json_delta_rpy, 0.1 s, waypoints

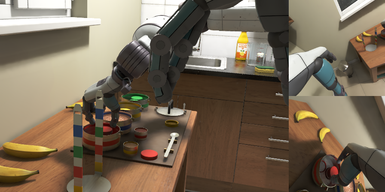R 783 -109 86, -4 -33 -94, 99 -13 0, 31, tips 21 22 153, 22 93 155, 9 54 91. L 502 499 364, 0 0 -100, -100 0 0, 119, tips 22 14 152, 30 -130 154, 6 -130 154. Base. Camera 564 862 447, 9 -96 -26, -99 -10 5

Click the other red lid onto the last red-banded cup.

{"right": {"position": {"x": -0.3, "y": -0.4, "z": -0.9}, "thumb": {"thumb_x": -0.8, "thumb_y": -0.2, "thumb_z": 0.0}, "index": {"index_x": 0.7, "index_y": -0.3, "index_z": 0.0}, "middle": {"middle_x": 0.0, "middle_y": 0.1, "middle_z": 0.4}}, "left": {"position": {"x": -0.2, "y": -0.5, "z": -0.4}}, "base": {"forward": -0.3, "left": -0.6, "turn_left": 0.0}}
